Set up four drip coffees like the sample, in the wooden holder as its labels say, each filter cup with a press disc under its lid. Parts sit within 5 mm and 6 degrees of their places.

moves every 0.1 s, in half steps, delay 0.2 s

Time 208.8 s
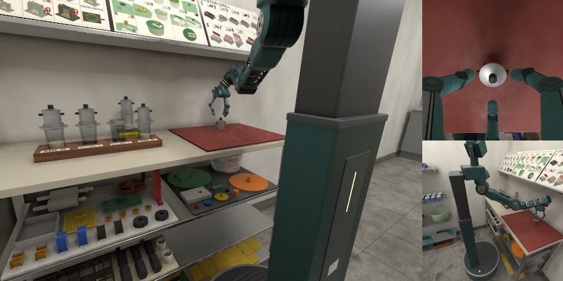C516 R518541547500600500600500501066t500459652i536521652m464521653e541499483

R500558500t500502500i498499500m503499500
R500544500t500504500i496498500m504497500
R500526500t500504500
R500514500t500504500i496498500m505497500
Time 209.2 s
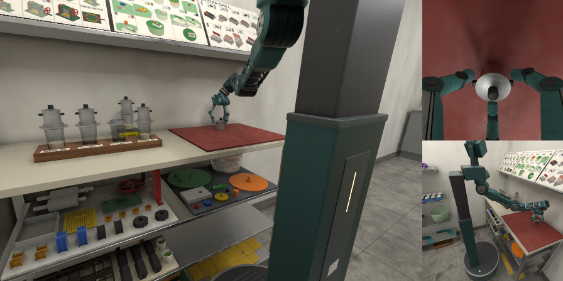C516 R518553547500600500600500502064t500460652i535520652m465520653e541501482

R500508500t500504500i496498500m505497500
R500504500t500504500i496498500
R500502500t500504500i496498500m505497500
Rt500504500i496498500m505497500
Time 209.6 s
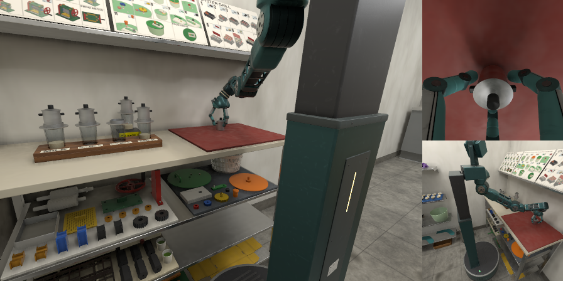C516 R518556547500600500600500502052t500465652i530518652m471517653e541502481

Rt500504500i496498500m501500500
Rt500501500i499499500m502499499
Rt500504499i494496498m508496497
R500498500t500508497i489493496m513492495
R500486500t500511496i486492494m515491494
R498470498
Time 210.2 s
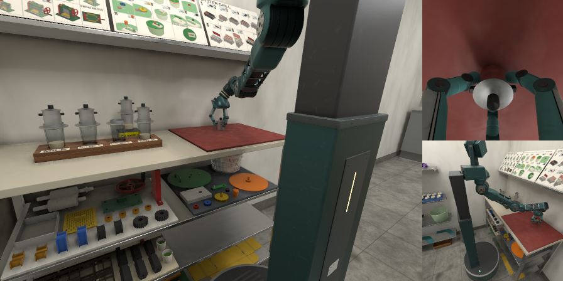C516 R518556547500600500600500502046t500468653i528516653m473516653e541502481

R488448490
R472434481
R449434465
R431446453
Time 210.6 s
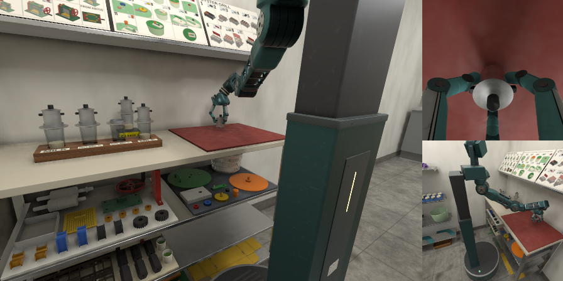C516 R517550546500600500600500502044t500470652i527515652m474515652e540503481

R419462443500500498500
R415474440502502500500
R415484436502504502500
R417490435500508504500
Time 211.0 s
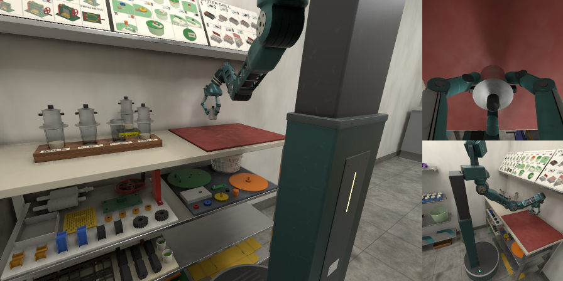C516 R503538537501600501600499502044t500470652i527515652m474515652e533507477

R417492433500510506500
R417490431502510506500
R421484429502510506500
R425476427502510506500
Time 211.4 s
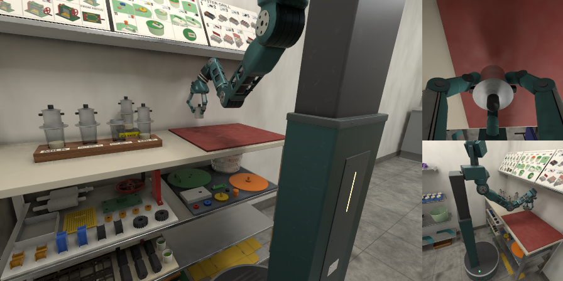C516 R485535522498600502600502496044t500470652i527515652m474515652e523514469

R429468427502508504500
R431462429502506504500
R433456429500504504500
R435450429500504502500
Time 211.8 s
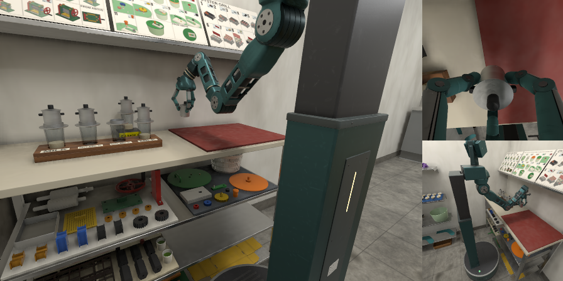C516 R468530507495600505599506489044t500470652i527515652m474515652e514518461

R435448431
R435450431
R435450431
R435452429
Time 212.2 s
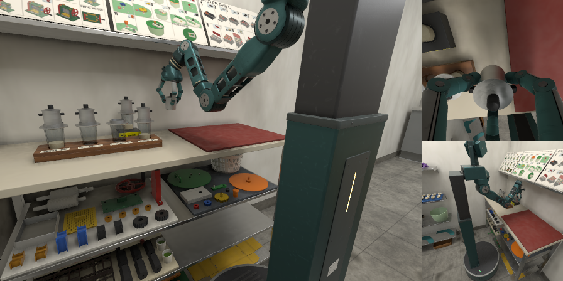C516 R453520492493600506599507486044t500470652i527515652m474515652e503515455

R431456429498496498500
R427464431498494498500
R423480433498490496500
R419498435496488496500
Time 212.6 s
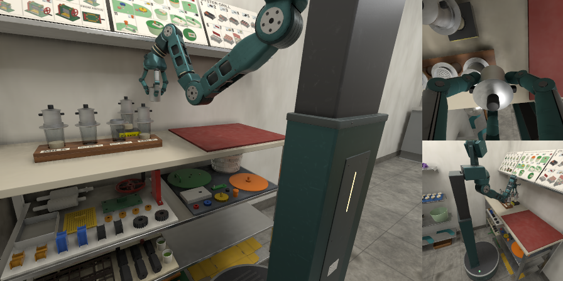C516 R439510476494600505599507487044t500470652i527515652m474515652e490508449

R417522443496488496500
R421544453496486494500
R431562463496488496500
R444566473498492498500
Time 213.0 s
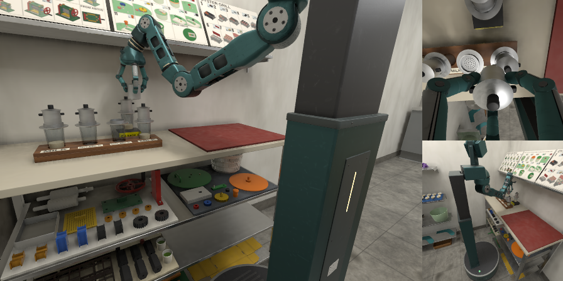C516 R421509462497600502600503495044t500470652i527515652m474515652e480502441

R462554485
R476536492
R490518498
hold
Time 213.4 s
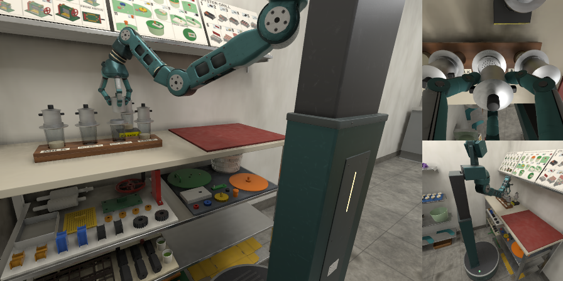C516 R409522456501600500600499502044t500470652i527515652m474515652e477501435

hold
hold
hold
R502512500
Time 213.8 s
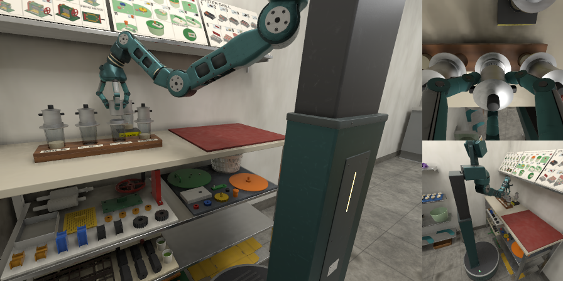C516 R408524455500600500600500502044t500470652i527515652m474515652e477502435

R502524500
R502526500
R500520500
R500516500
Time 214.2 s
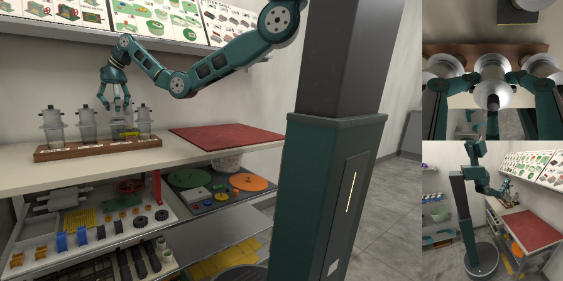C516 R408527455500600500600500501044t500470652i527515652m474515652e478503434

R500514500t500507497i490495496m511494496
R502510500t500502499i496498499m504498499
R500506500t500499500i501500500m499500500
R500502500t500499500m499501500
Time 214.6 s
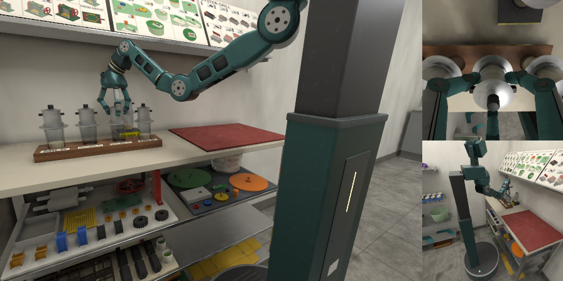C516 R408531455500600500600500502044t500470652i527515652m474515652e479505434

Rt500498500i501501500m498501500
Rt500498500i502501500m498501500
Rt500494500i505503500m494503500
Rt500489500i509505500m490506500
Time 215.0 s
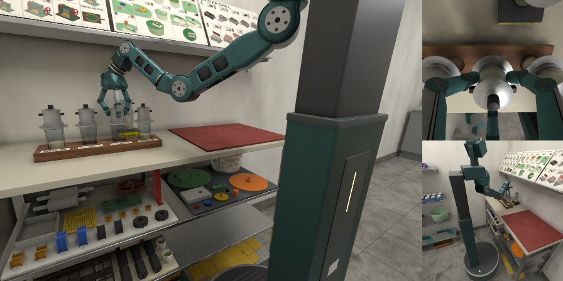C516 R408532455500600500600500502049t500467652i529516652m472516653e479506434

Ri508505500
hold
hold
R500498500
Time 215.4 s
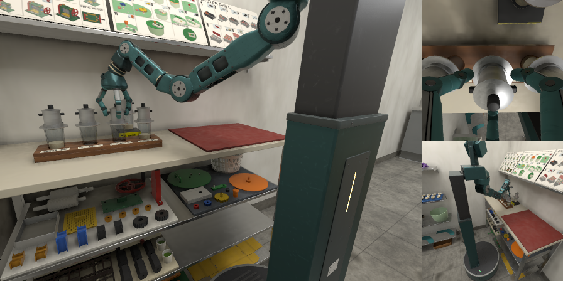C516 R408532455500600500600500502069t500457652i537521652m463521653e479506434

R500496500
R500486500t500500501
R500474500
R500452500
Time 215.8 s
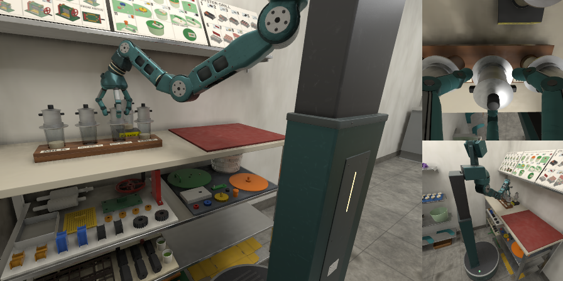C516 R408531455500600500600500502071t500456652i538522652m462522653e479505434

R502436500t500497500i503502500m498501500
R512440496t500492500i508504500m493504500
R524454492t500486500i512507500m488507500
R532468489t500484500i514508500m485508500
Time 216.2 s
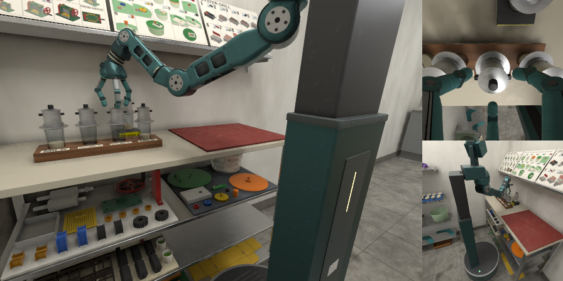C516 R408520455500600500600500502074t500454653i539523652m461523653e477501435

R536478487
R546482485
R554480481498500498500
R548484483
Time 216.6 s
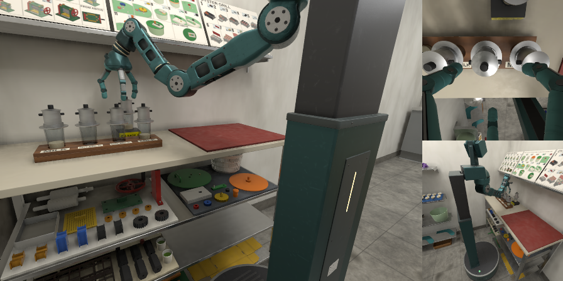C516 R415514453499600500600501502107t500438653i553531653m446531653e477501435

R534488489
R516494496
R504498498
hold
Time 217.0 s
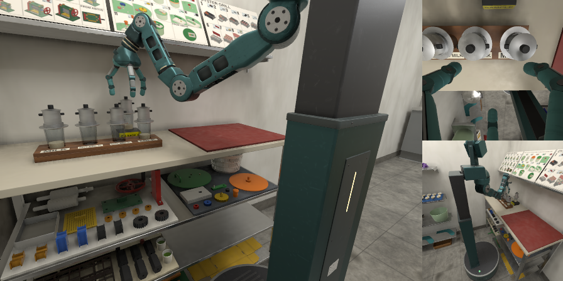C516 R424511450500600500600500501109t500437653i554531652m445532653e479505435

hold
hold
hold
hold
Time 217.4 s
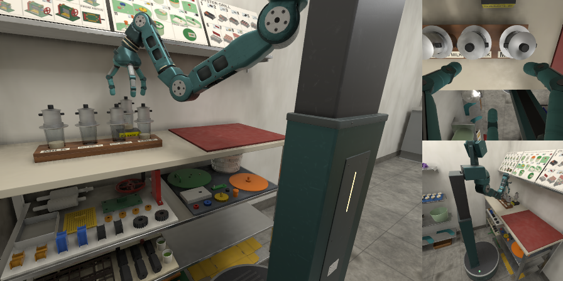C516 R424511449500600499600500502109t500437653i554531652m445532653e479505435

hold
hold
hold
hold
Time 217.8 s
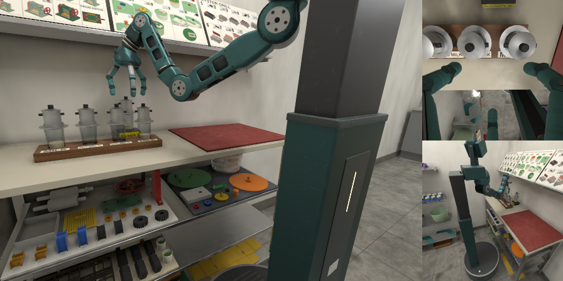C516 R424511449500600499600500502109t500437653i554531652m445532653e479505435

hold
hold
hold
hold
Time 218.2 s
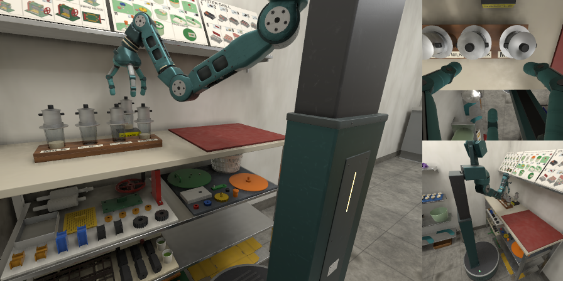C516 R424511449500600499600500502109t500437653i554531652m445532653e479505435

done
